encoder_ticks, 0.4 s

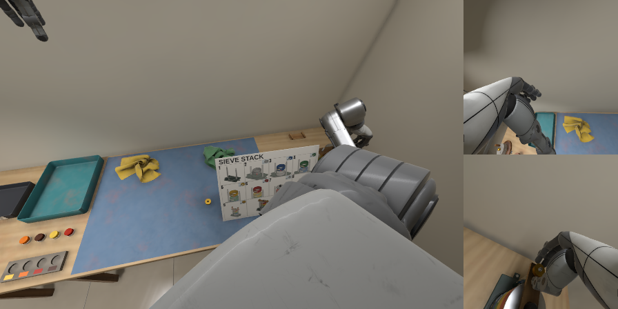R joints -22 38 41 96 6 -104 89, 122 -818 183, -1 0 -100, -67 -75 0, 28, tips 15 28 134, 26 72 134, 7 73 135, -11 69 131. L joints 106 29 -61 83 71 -97 73, 692 -61 670, 0 0 -100, -100 0 0, 104, tips 9 10 133, 25 -112 135, 6 -113 135, -11 -113 131. Torso joints 891. Base. Head -43 52. Camera 110 -56 783, 45 -43 -79, -69 -73 0
1803,2479,2519,3137,2111,863,3062,28,15,28,134,26,72,134,7,73,135,-11,69,131,3259,2382,1352,2997,2857,939,2883,104,9,10,133,25,-112,135,6,-113,135,-11,-113,131,891,0,0,2048,1554,2635

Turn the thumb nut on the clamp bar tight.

1628,2472,2520,3238,2272,1179,2757,26,15,30,134,25,72,135,7,71,135,-11,68,131,3259,2381,1352,2994,2857,940,2882,104,9,10,133,25,-112,135,6,-113,135,-11,-113,131,891,0,0,2048,1554,2635
